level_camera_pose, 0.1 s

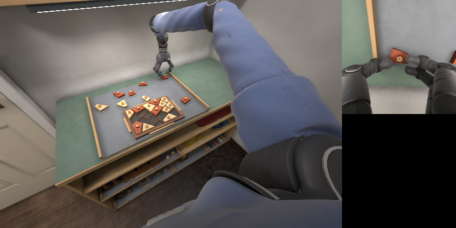R -55 551 966, 1 100 1, -87 1 -49, 29, tips 0 -26 158, 15 25 160, -15 25 160. Base. Camera 1433, 0 73 69, 100 0 0
R486638492501600501413501451029t500500500i500500500m500500500 B500500500

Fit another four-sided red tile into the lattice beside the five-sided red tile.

R487639491501600501413501451023t500506500i500495500m500495500
